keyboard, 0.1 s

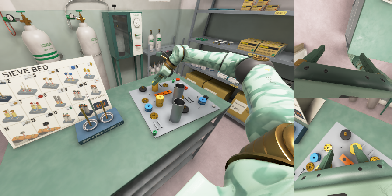R 51 346 577, -56 82 13, 24 1 97, 63. L -514 225 -52, 0 100 0, 83 0 56, 110. Base. Head -34 40. Camera 458, 0 65 76, 100 0 0

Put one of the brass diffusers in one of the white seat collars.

R> d16 f5 w17 e2
